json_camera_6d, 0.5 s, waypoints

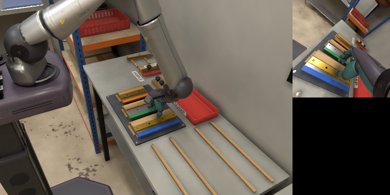R 37 58 965, -4 75 66, -45 -60 66, 30, tips 15 24 125, 24 69 125, 7 69 125, -10 40 64, -21 39 59. Base. Camera 1552, 0 -79 -61
{"arm": {"position": [0.037, 0.058, 0.965], "rotation": [-0.890, 0.271, -0.366, -0.453, -0.603, 0.657], "gripper": 0.030, "thumb": [0.015, 0.024, 0.125], "index": [0.024, 0.069, 0.125], "middle": [0.007, 0.069, 0.125], "ring": [-0.010, 0.040, 0.064], "little": [-0.021, 0.039, 0.059]}, "base": [0.000, 0.000, 0.000]}

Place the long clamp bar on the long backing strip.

{"arm": {"position": [0.034, 0.044, 0.975], "rotation": [-0.891, 0.283, -0.356, -0.455, -0.543, 0.705], "gripper": 0.030, "thumb": [0.015, 0.024, 0.125], "index": [0.024, 0.069, 0.125], "middle": [0.007, 0.068, 0.125], "ring": [-0.010, 0.040, 0.066], "little": [-0.021, 0.039, 0.059]}, "base": [0.000, 0.000, 0.000]}
